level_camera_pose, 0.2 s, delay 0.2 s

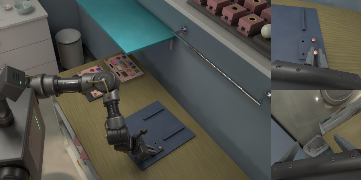R -54 1032 348, 0 100 0, -14 0 99, 110. L 85 1251 871, 69 68 24, 33 0 -94, 12. Base. Camera 1289, 0 69 72, 100 0 0
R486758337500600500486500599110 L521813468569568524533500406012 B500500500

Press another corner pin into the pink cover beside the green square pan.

L520807477570568522530500405000
